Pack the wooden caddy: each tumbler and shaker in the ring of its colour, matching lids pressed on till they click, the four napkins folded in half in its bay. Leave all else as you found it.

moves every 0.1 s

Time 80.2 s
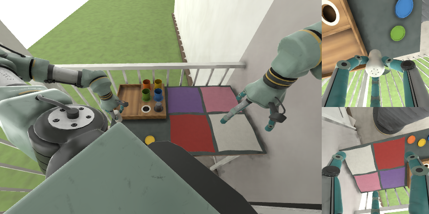C554 R573591308500600500425500566142t500418647i571541647m429541647e615540253 L437643343500600500527499404036t500525646i523487646m477487646e384546315 E541553

L541498526
L542500526501499500500
L542500526
L542500526
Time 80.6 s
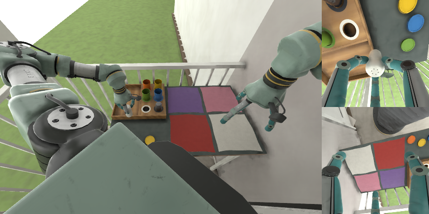C554 R572591308500600500425500566142t500418647i571541647m429541647e615540253 L452643353500600500528500404036t500525646i523487646m477486646e392552327 E541553

L542500526
L542500526
L541500526500499499500
L539501524e534511526
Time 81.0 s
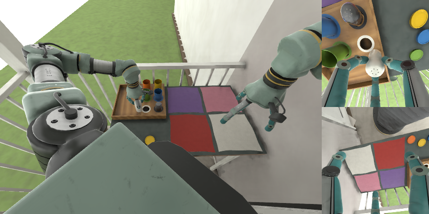C554 R572591308500600500425500566142t500418647i571541647m429541647e615540253 L466643362501600500528499404036t500525646i523487646m477486646e403558338 E541553

L532506519
L523511514
L513513507
L505511502
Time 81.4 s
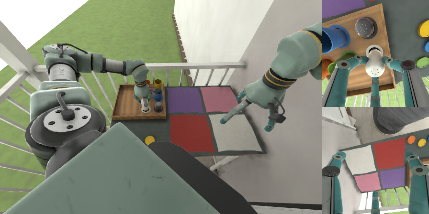C554 R572591308500600500425500566142t500418647i571541647m429541647e615540253 L474647367501600500529499404036t500525646i523487646m477486646e412562344 E541553

L501507500
L500503499
hold
hold
hold
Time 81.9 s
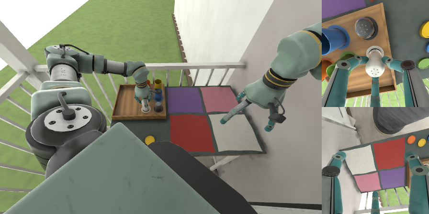C554 R572591308500600500425500566142t500418647i571541647m429541647e615540253 L474649368501600500528499404036t500525646i523487646m477486646e413563344 E541553

hold
L500501499
L500503499
L500505499
L500506499
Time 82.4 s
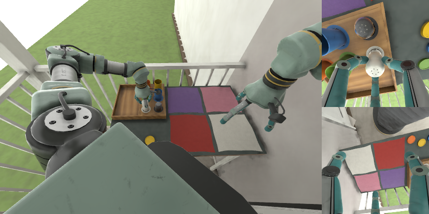C554 R572591308500600500425500566142t500418647i571541647m429541647e615540253 L474650368501600500528499404036t500525646i523487646m477486646e413563344 E541553

L500506499
L500506498
L500506498
L500506499
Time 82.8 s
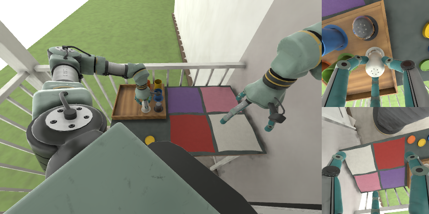C554 R572591308500600500425500566142t500418647i571541647m429541647e615540253 L474652368501600500529499404036t500525646i523487646m477486646e414564344 E541553

L500507499
L500507499
L500507498
L500506499
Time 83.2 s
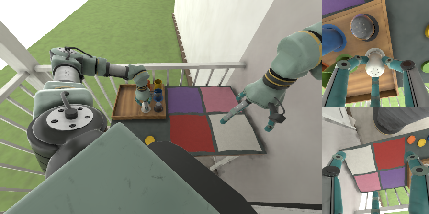C554 R572591308500600500425500566142t500418647i571541647m429541647e615540253 L474655368501600500529499404036t500525646i523487646m477486646e414565345 E541553

L500506499
L500506499
L500506498
L500506499
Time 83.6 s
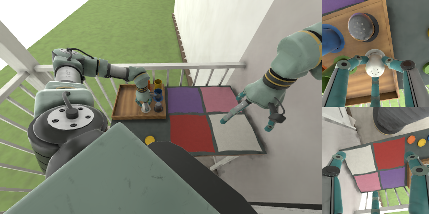C554 R572591308500600500425500566142t500418647i571541647m429541647e615540253 L474657368501600500528499404036t500525646i523487646m477486646e415566345 E541553

L500504499t500487494i485510492
L500503499
L500499499
hold
hold
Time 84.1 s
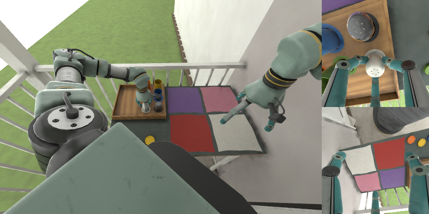C554 R572591308500600500425500566142t500418647i571541647m429541647e615540253 L474658368501600500529500404036t500525646i523487646m477487646e415566345 E541553

hold
hold
hold
L500500498t500490497i489507496m511507496
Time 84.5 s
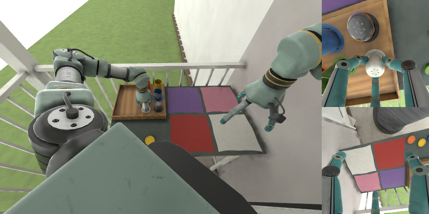C554 R572591308500600500425500566142t500418647i571541647m429541647e615540253 L474658368501600500528499404036t500525646i523487646m477487646e415566345 E541553

Lt500497499i497502499m503502499
Lt500501500i501500500m499500500
Lt500502500i502499500m498499500
Lt500503500i502499500m497498500
Lt500505500i503498500m496498500
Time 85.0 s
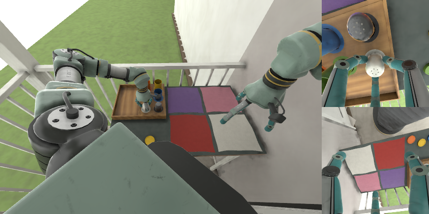C554 R572591308500600500425500566142t500418647i571541647m429541647e615540253 L474658368501600500528500404041t500528646i525485646m475485647e415566345 E541553

Lt500509500i508495500m493496500
Li507496500
Li504498500
hold
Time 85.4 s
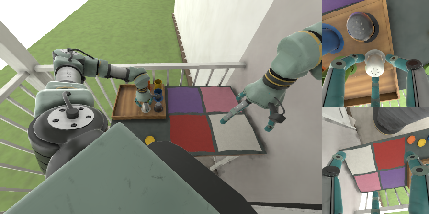C554 R572591308500600500425500566142t500418647i571541647m429541647e615540253 L474658368501600500528499404056t500536647i531482646m469482647e415566345 E541553

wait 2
L500496499
L500492499
L500484499
L500478498
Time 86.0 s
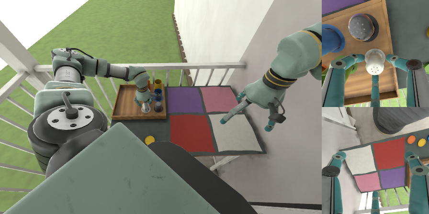C554 R572591308500600500425500566142t500418647i571541647m429541647e615540253 L474656368501600500528499404058t500537646i532482646m468481647e414565345 E541553

L501472492500502500500
L502472483500505500500t500504500i504498500m496498500
L504480471500509501500t500508500i507496500m493496500
L506491460500512501500
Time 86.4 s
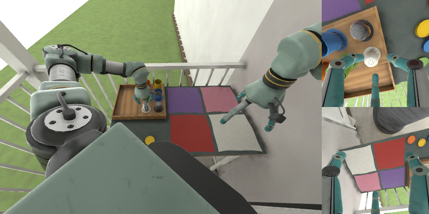C554 R572591308500600500425500566142t500418647i571541647m429541647e615540253 L474647365501600500525500403061t500539647i533481646m467481647e411562343 E541553

L507500454500514501500
L507505452500514501500
L507509452500512500500
L508513452500509500500
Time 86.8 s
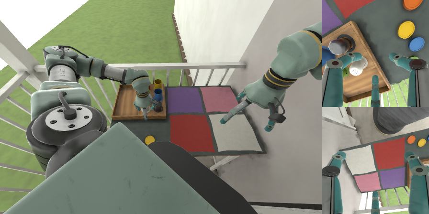C554 R572591308500600500425500566142t500418647i571541647m429541647e615540253 L477648348500600500508500400073t500545646i538478646m461478647e412563343 E541553

L508517454500506500500
L508520455
L507522456
L507523457
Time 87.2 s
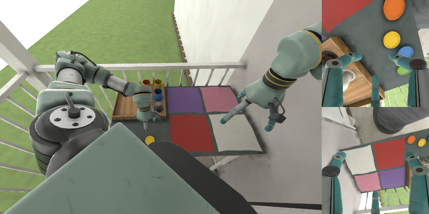C554 R572591308500600500425500566142t500418647i571541647m429541647e615540253 L480654332500600500502500400073t500545646i538478646m461478647e416569345 E541553

L507524459
L506525462
L505524470
L503523478
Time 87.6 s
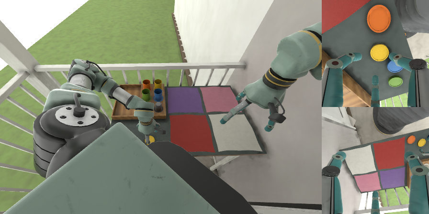C554 R572591308500600500425500566142t500418647i571541647m429541647e615540253 L482663319500600500502500400073t500545646i538478646m461478647e423578346 E541553

L502518486
L500513492
L500507496
hold
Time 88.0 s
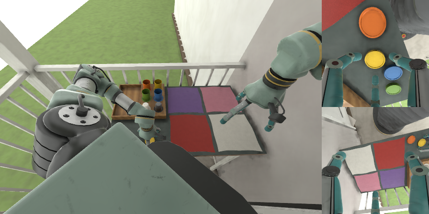C554 R572591308500600500425500566142t500418647i571541647m429541647e615540253 L482668316500600500502500400073t500545646i538478646m461478647e425583346 E541553

L500501499
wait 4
L500501499
hold
L500503499
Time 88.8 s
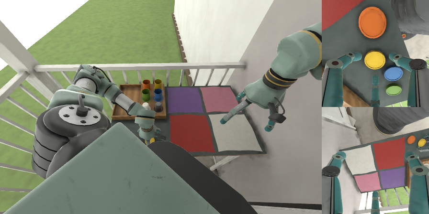C554 R572591308500600500425500566142t500418647i571541647m429541647e615540253 L483668316500600500502500400073t500545646i538478646m461478647e425583346 E541553

L500504500
L500505500
L500505500
L500505499
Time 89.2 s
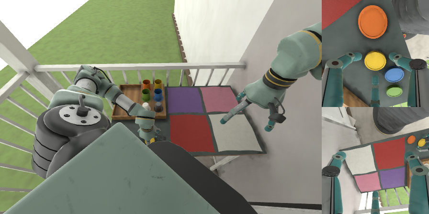C554 R572591308500600500425500566142t500418647i571541647m429541647e615540253 L483670316500600500502500400073t500545646i538478646m461478647e425584345 E541553

L500506499
L500506499
L500505499
L500505499
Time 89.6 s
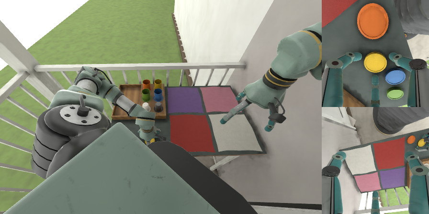C554 R572591308500600500425500566142t500418647i571541647m429541647e615540253 L483672316500600500502500400073t500545646i538478646m461478647e425585345 E541553

L500505499
L500505499
L500505499
L500504499e504500502
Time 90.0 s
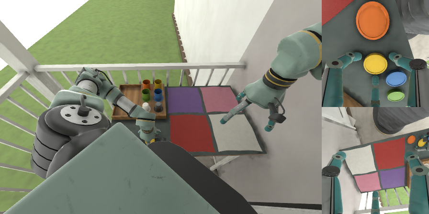C554 R572591308500600500425500566142t500418647i571541647m429541647e615540253 L483673316500600500503500400073t500545646i538478646m461478646e426585345 E541553

L500500499e500500500
hold
Li501500501
hold
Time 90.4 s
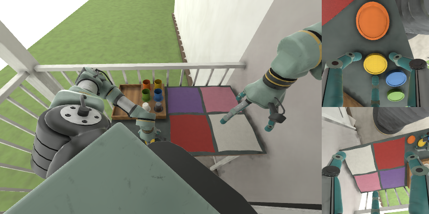C554 R572591308500600500425500566142t500418647i571541647m429541647e615540253 L483673316500600500502500400074t500545646i539478646m461478646e426585345 E541553

hold
hold
Lt500495500i496502500m504502500
hold
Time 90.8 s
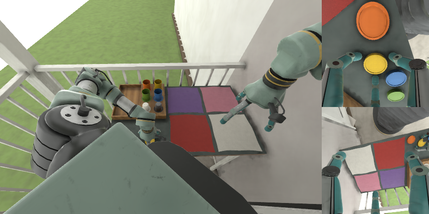C554 R572591308500600500425500566142t500418647i571541647m429541647e615540253 L483673316500600500502500400073t500544647i539478647m461478647e426585345 E541553

Lt500495500i495502500
Lt500495500i495502500m504502500
Lt500495500i495503500m504503500
Lt500495500m504503500
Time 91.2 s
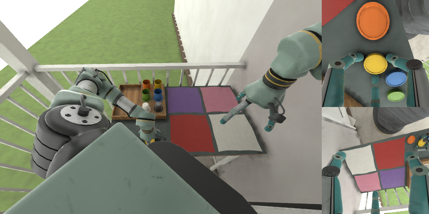C554 R572591308500600500425500566142t500418647i571541647m429541647e615540253 L483673316500600500502500400061t500536647i534480647m466480647e426585345 E541553

Lt500495500i495503500m504503500
Lt500495500i495503500m505502500
Lt500495500i495503500m505502500
Lt500499500i495503500m501500500
Lt500498499i498501499m502501499
Lt500494498i492505497m508505497
Lt500490497i487507496m513508496
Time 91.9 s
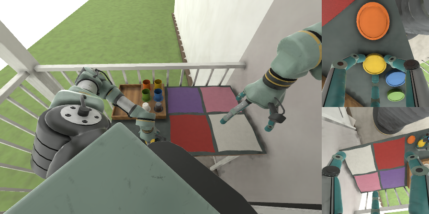C554 R572591308500600500425500566142t500418647i571541647m429541647e615540253 L483673316500600500502500400053t500532646i530483647m469482646e426585345 E541553

Lt500488496i485509495m515509495
Li486508495
hold
hold
L500501499
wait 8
L500499499
L500498500
L500496500
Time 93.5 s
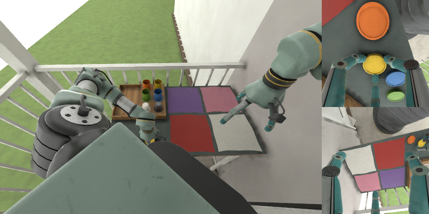C554 R572591308500600500425500566142t500418647i571541647m429541647e615540253 L483673316500600500502500400050t500531646i529483646m469482646e426585345 E541553

L500494501
L500492500
L500491501
L499491501
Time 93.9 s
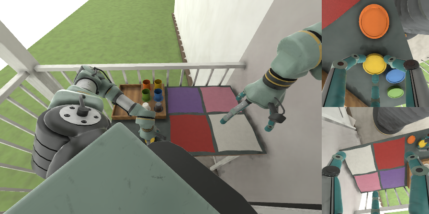C554 R572591308500600500425500566142t500418647i571541647m429541647e615540253 L483670317500600500502500400050t500531646i529483646m469482646e425584345 E541553

L499491501
L500493500
L500495500
hold
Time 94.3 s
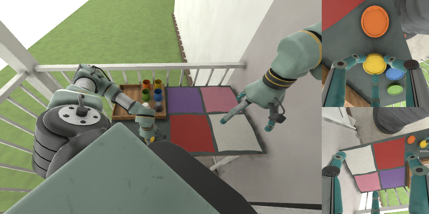C554 R572591308500600500425500566142t500418647i571541647m429541647e615540253 L483668317500600500502500400050t500531646i529483646m469482646e425582346 E541553

hold
hold
L500498501
L501496504
L501491509
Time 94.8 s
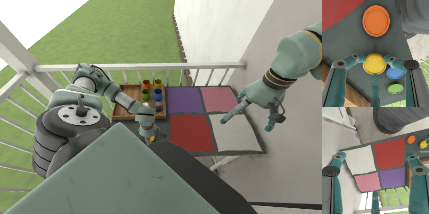C554 R572591308500600500425500566142t500418647i571541647m429541647e615540253 L483667318500600500502500400050t500531646i529483646m469482646e424582346 E541553

L502487514m514510496
L502482520
L503478525
L503475528
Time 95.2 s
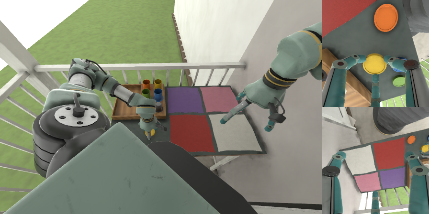C554 R572591308500600500425500566142t500418647i571541647m429541647e615540253 L483662325500600500502500400050t500531646i529483646m469483647e422577346 E541553

L504473529
L503473530
L503473530
L503474531
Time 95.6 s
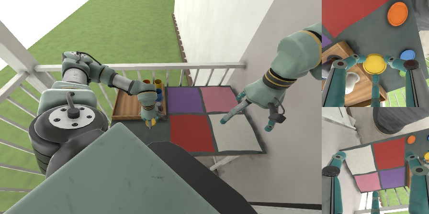C554 R572591308500600500425500566142t500418647i571541647m429541647e615540253 L485651337500600500502500400050t500531646i529483646m469483647e419570347 E541553

L504475531
L504477534500499501500
L504480535
L505483537
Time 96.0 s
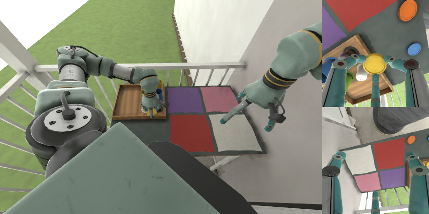C554 R572591308500600500425500566142t500418647i571541647m429541647e615540253 L486643349499600500503500400050t500531646i529483646m469483647e419565348 E541553

L504487537500500500500
L504491538
L504494539
L505497540
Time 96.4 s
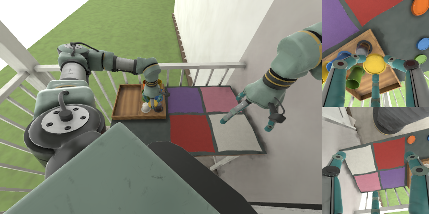C554 R572591308500600500425500566142t500418647i571541647m429541647e615540253 L487641361500600499503499400050t500531646i529483646m469483647e421563349 E541553

L505498541
L505500540
L504500540
L504500540
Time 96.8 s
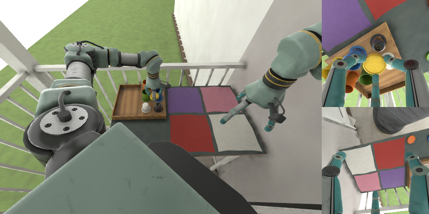C554 R572591308500600500425500566142t500418647i571541647m429541647e615540253 L489640377499600499503499400050t500531646i529483646m469483647e426563351 E541553

L504500540
L505500540i487508496m515509495
L505500540
L505500540
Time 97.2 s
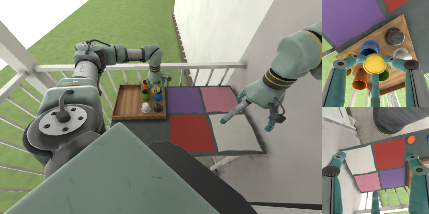C554 R572591308500600500425500566142t500418647i571541647m429541647e615540253 L491641391499600499503499400050t500531646i529483646m469483647e433564354 E541553

L504500540
L504500540
L504500540
L504500539
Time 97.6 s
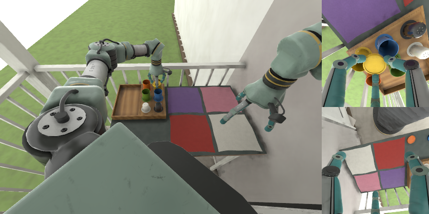C554 R572591308500600500425500566142t500418647i571541647m429541647e615540252 L492641406499600499503499400050t500531646i529483646m469483647e443565356 E541553

L504500537
L504504529
L503509521
L501511511
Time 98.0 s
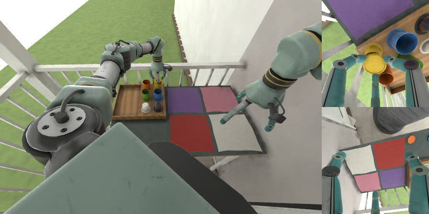C554 R572591308500600500425500566142t500418647i571541647m429541647e615540252 L493643416500600499503499400050t500531646i529483646m469483647e457567358 E541553

L500509504
L500505500
hold
hold
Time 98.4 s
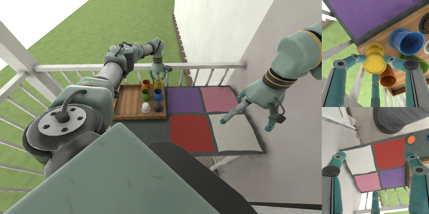C554 R572591308500600500425500566142t500418647i571541647m429541647e615540252 L493645417499600500503500400050t500531646i529483646m469483647e460568357 E541553

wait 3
L500500498
L500501498500500499500
hold
L500502498
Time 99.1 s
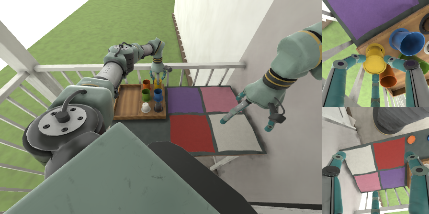C554 R572591308500600500425500566142t500418647i571541647m429541647e615540252 L493645417500600500503500400050t500531646i529483646m469483647e459569357 E541553

L500502498
L500503498
L500503498
L500500499
L500500498
hold
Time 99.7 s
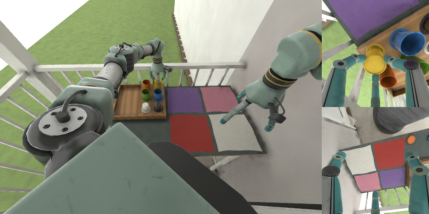C554 R572591308500600500425500566142t500418647i571541647m429541647e615540253 L493645417500600500503500400050t500531646i529483646m469483646e460569358 E541553

L500500498
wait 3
L500500498t499482493i478513491m523514490
Lt499477490i472516486m530517485
L500500497t499476490
L500501498i472516486m530518485
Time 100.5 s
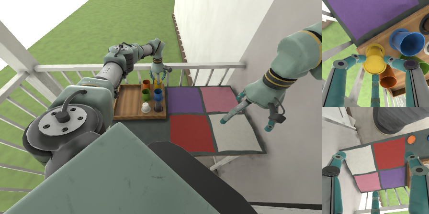C554 R572591308500600500425500566142t500418647i571541647m429541647e615540253 L493645417500600500503500400049t500530646i529484646m470483646e459569357 E541553

L500502498
hold
L500503498
L500504498
hold
L500505498
hold
L500506498
L500507498
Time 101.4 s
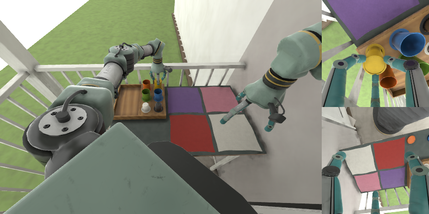C554 R572591308500600500425500566142t500418647i571541647m429541647e615540253 L494646417500600500503500400049t500530646i528484646m470483646e460569358 E541553

hold
L500507498
L500508498500501500500
L500509498
hold
L500509498
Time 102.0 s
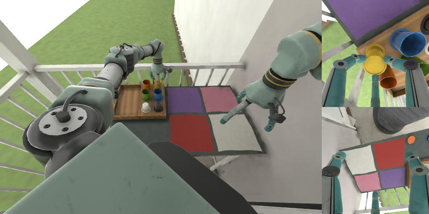C554 R572591308500600500425500566142t500418647i571541647m429541647e615540253 L494646417500600500503500400049t500530646i528484646m470483646e460570358 E541553

Li471517486m530517486
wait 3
L500507498
L500505498
L500503498
L500501498
L500499498
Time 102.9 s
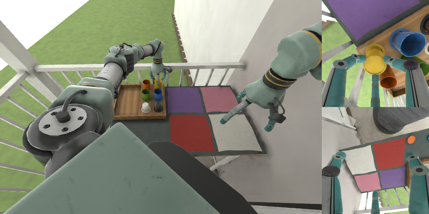C554 R572591308500600500425500566142t500418647i571541647m429541647e615540253 L494646417500600500503500400049t500530646i528484646m470483646e460569358 E541553

L500498498
L500496498
L500495498
L499495498
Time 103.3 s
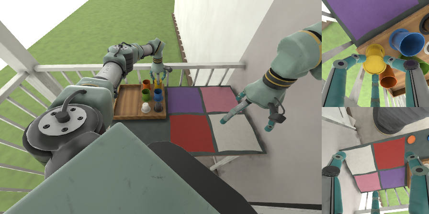C554 R572591308500600500425500566142t500418647i571541647m429541647e615540252 L494645416500600500502500400049t500530646i529484646m470482646e459569357 E541553

hold
hold
L500499499
hold
hold
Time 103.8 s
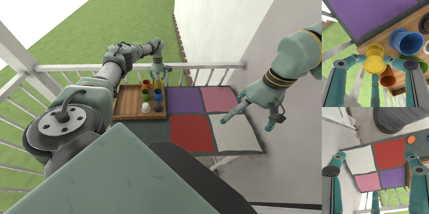C554 R572591308500600500425500566142t500418647i571541647m429541647e615540252 L493644417500600500502500400049t500530646i529484646m470482646e458568357 E541553

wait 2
L500500498
L500501498
L500502498
L500503498
L500503498
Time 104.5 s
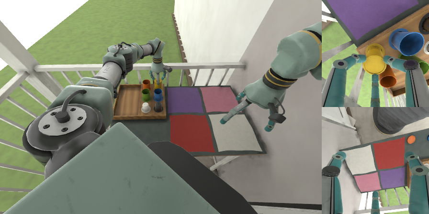C554 R572591308500600500425500566142t500418647i571541647m429541647e615540252 L493645416500600500502500400049t500530646i529484646m470482646e459569357 E541553

Li470516485m529518486
L500501499
hold
hold
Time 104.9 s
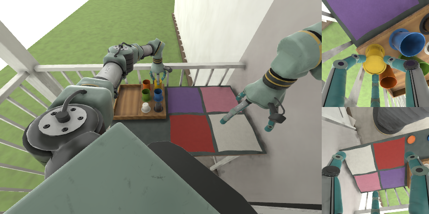C554 R572591308500600500425500566142t500418647i571541647m429541647e615540253 L493646417500600500502500400049t500530646i528484646m470483646e459569357 E541553

hold
Lt500488496i484509494m516510495
Lt500499500i499500500m501500500
Lt500501500i501499500m499499500
Lt500502500i502499500m498499500
Lt500503500i503499500m497499500
Lt500510500i507496500m494496500
